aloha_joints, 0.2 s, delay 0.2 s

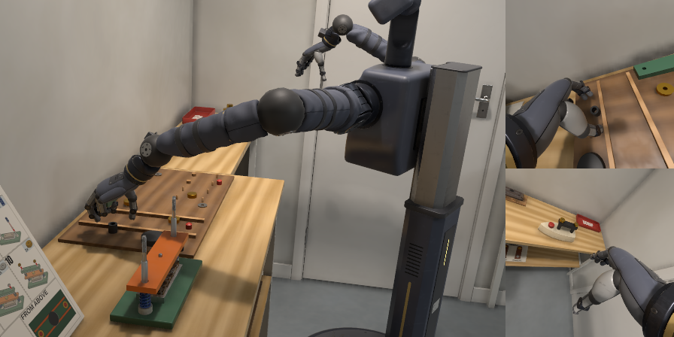R joints 90 65 -61 107 -106 89 -142, 539 -324 279, 0 0 -100, 100 1 0, 96, tips 15 -12 123, 21 106 124, 4 106 125, -13 107 122, -28 104 102. L joints 45 104 -72 91 81 -28 51, 416 669 56, 17 -17 -97, -70 -72 0, 65, tips 15 -6 124, 24 -87 125, 6 -87 125, -10 -40 66, -22 -40 59. Torso joints 672. Base. Camera -587 1397 621, 59 -74 -33, -77 -64 6
[0.792, 1.820, -1.252, 1.587, 1.419, -0.485, 0.882, 0.68, 0.015, -0.006, 0.124, 0.024, -0.087, 0.125, 0.006, -0.087, 0.125, -0.010, -0.040, 0.066, -0.022, -0.040, 0.059, 1.564, 1.141, -1.071, 1.874, -1.842, 1.545, -2.478, 1.00, 0.015, -0.012, 0.123, 0.021, 0.106, 0.124, 0.004, 0.106, 0.125, -0.013, 0.107, 0.122, -0.028, 0.104, 0.102, 0.672, 0.000, 0.000, 0.000]

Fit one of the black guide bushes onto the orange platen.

[0.790, 1.815, -1.258, 1.582, 1.414, -0.477, 0.888, 0.68, 0.015, -0.007, 0.124, 0.024, -0.087, 0.125, 0.006, -0.087, 0.125, -0.010, -0.040, 0.066, -0.021, -0.040, 0.059, 1.564, 1.141, -1.071, 1.874, -1.842, 1.545, -2.478, 1.00, 0.015, -0.012, 0.123, 0.021, 0.106, 0.124, 0.004, 0.106, 0.125, -0.013, 0.107, 0.122, -0.028, 0.104, 0.102, 0.672, 0.000, 0.000, 0.000]
